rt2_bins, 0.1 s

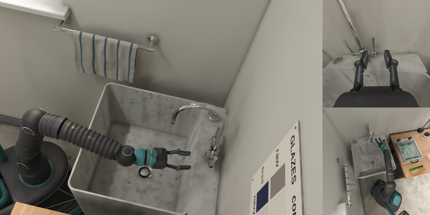R 553 -536 987, 84 -54 -9, -54 -82 -16, 42. Camera 45 -901 2163, 39 43 -82, 83 -55 10

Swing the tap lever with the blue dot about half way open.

0 136 125 127 128 128 128 144
